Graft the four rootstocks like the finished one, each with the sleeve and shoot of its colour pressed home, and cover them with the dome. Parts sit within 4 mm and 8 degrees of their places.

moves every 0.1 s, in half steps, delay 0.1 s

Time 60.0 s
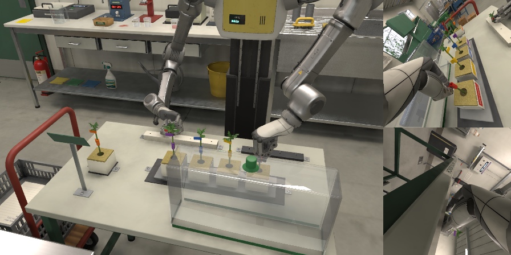C532 R474683530490514402599495489002t517537622i519564624m507547580r489543571e476640656 L554658452492599489598510515000t517460634i518443636m507452568r489453560e621537488

Rt501505500i500495500 Li500499500
Rt501505500i500495500 L501492502t499505500i499495500m500500501
Rt500502500i500496500 L501490502t499508500i499490499m500500502r500502505
Rt500502499i500497498 L501478502t499506500i499492500m500501507
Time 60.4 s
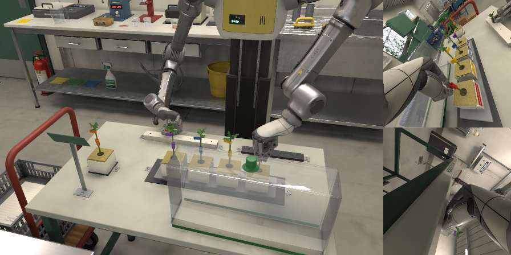C532 R474683530490514402599495489000t518542623i519558624m507547580r489543571e476640656 L554657452492599489598510515001t516463634i517440636m507452568r489453560e621536488

Rt500504498i501496497m500500497r500501498 L499468503i499495500m500501505r500501506
Rr500500497 L491470509t500499500m500501507r500501506
R503496501t501506498i501496498m500500496r500500497 L481482516t500499500m500500506r500501505
R503486501t500506498m500500497r500500497 L478494518m500500505r500501504
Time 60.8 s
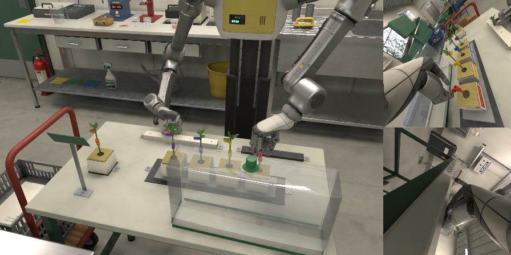C532 R474683530490514402599495489000t518543622i520557623m507547577r489544569e476640656 L552652453492599489598510515008t516467634i517433636m507453576r489456569e619530489

R500474500t500506498m500500497r500501497 L481502515
R500464500500498500500i500495498m500500497 L491510509
R503456501t501507498i501494498m500500497r500501497 L498516505e494518497
R503434501t501508497i501494497m500500497r500501497 L502518504e503520496
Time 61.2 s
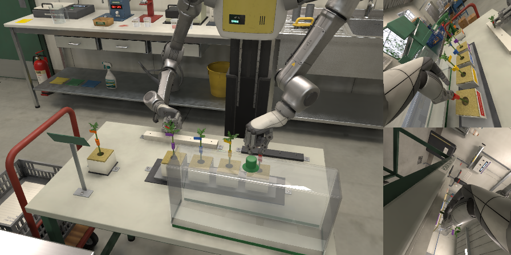C532 R474678530491514401599495490000t518543622i520557623m507547573r489545565e473638658 L549653455492599489598510515007t516466634i516433636m507453579r489456571e615530489

R504412498 L502524504e506528495
R508396494500500500500t501508496i501493496m500501497r500501498 L502526504500500500500m500500501e506530495
R520394487501500497500 L502528504
R544408472 Lt499503502
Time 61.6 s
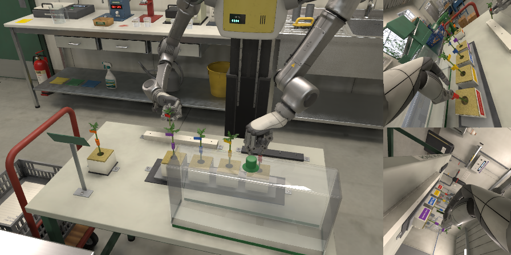C532 R476660529490515402599495490000t518543623i520557623m507548570r489546562e465632662 L549653455492599488598509515005t516464633i516433636m507453580r489456571e615531489

R568426458t501508497m500501499r500501498 L502524504t499503502
R588454448 L502514504
R597474443502500499500 L502504504
R600488441 L507488505502498504500t499504501
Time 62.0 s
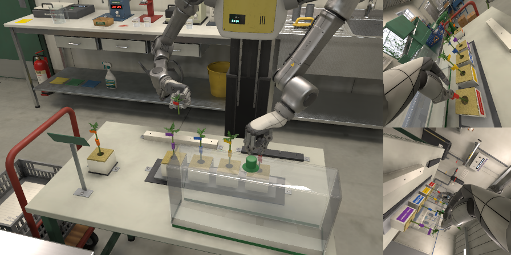C532 R490647520490516402599494489000t518543623i520557623m507549568r489547560e459633654 L549653455493599488599509515006t516465634i516433636m507453580r489456571e615531489

R601494443 L519474510502496504500t499504501
R603496446499498498500 L550480526504494503500
R604498448 L580500542504492503500t500500499
R605500445502498499500 L598518546504492503500t500498499e578506502
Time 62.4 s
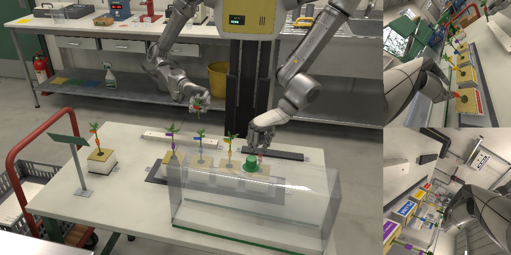C532 R510646508490516402599493489000t518543623i520557623m507549568r489547560e457638636 L555650458492599490598509518009t515468635i516433636m507453580r489456571e621526490

R603500442 L600524545505492502500e592518504
R602500440e481490355 L598526541505492502500e597522508
R600502441502498499500e502494361 L596528540505492502500e600530514
R598502442e526500372 L594536537505492502500e599540516
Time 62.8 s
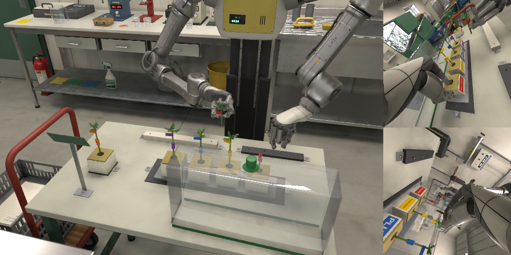C532 R531646496490516402599493489000t518543623i520557623m507549568r489547560e455637609 L576655467491599492596511524008t516467634i516433636m507453580r489456571e640529492

R596500438e545504384 L591548532505492502500e601556520
R589498429503498501500e558504391 L586562518505492502500e596574524
R576498417e564500399 L575570506504492500500e585582525
R554500404504498498500e560494408 L557562502504494500500e563574521
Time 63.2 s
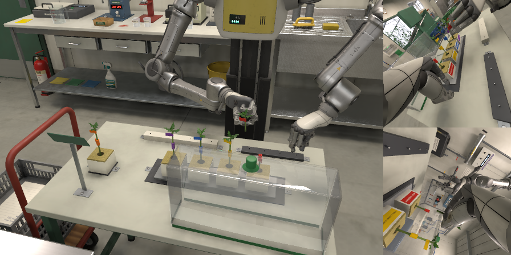C532 R549646482490517402599492489000t518543623i520557623m507549568r489547560e466638588 L594666472490599495595511530007t516466634i516433636m507453580r489456571e659542496

R530500397t501508496i501494497m500500499 L539546502503496501500
R506500404 L519522501
R492502421502500499500 L505506504
R490504446
